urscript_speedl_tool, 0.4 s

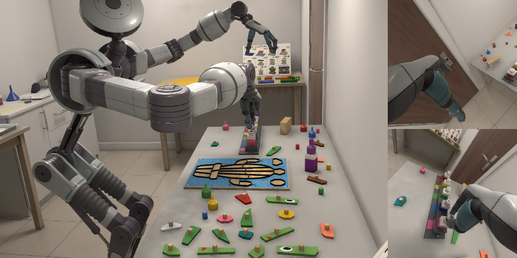R 201 435 1463, 1 100 -1, 51 0 86, 4, tips 21 40 153, 24 74 155, 9 55 79. L 340 202 2026, 0 100 0, -88 0 48, 119, tips 22 14 152, 30 -130 154, 6 -130 154. Base. Camera 557, -2 29 96, 100 8 0

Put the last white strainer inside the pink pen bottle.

speedl(in_tool([0.000, 0.002, 0.021, 0.00, 0.02, 0.00]), a=5) # right
rq_move(255) # right
set_thumb([0.000, 0.000, 0.000]) # right
set_index([0.000, 0.000, 0.000]) # right
set_middle([0.000, 0.000, 0.000]) # right
speedl(in_tool([0.000, 0.000, 0.000, 0.00, 0.00, 0.00]), a=5) # left
rq_move(0) # left
set_thumb([0.000, 0.000, 0.000]) # left
set_index([0.000, 0.000, 0.000]) # left
set_middle([0.000, 0.000, 0.000]) # left
set_base([0.000, 0.000, 0.000])
